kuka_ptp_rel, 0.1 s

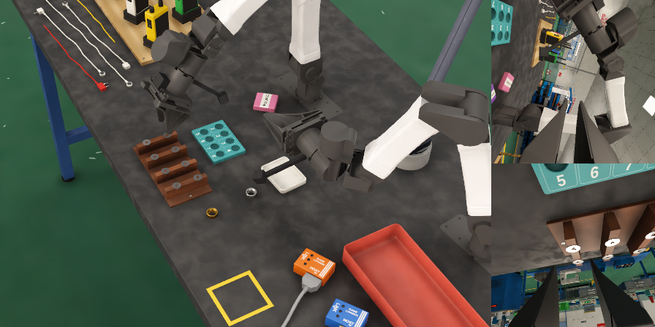R joints -7 3 120 19 89 -1, 443 -347 916, 61 -7 -79, 11 99 0, 44. L joints 48 17 134 -64 42 -81, 315 -129 1028, -11 -99 4, 12 3 99, 15. Camera 1095 893 2207, -40 -57 -71, -82 57 1

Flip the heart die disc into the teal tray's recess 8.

R: PTP_REL {A1 0.00, A2 0.00, A3 0.05, A4 -0.20, A5 0.00, A6 0.06}
L: PTP_REL {A1 0.00, A2 0.00, A3 0.00, A4 -0.02, A5 -0.12, A6 -0.10}
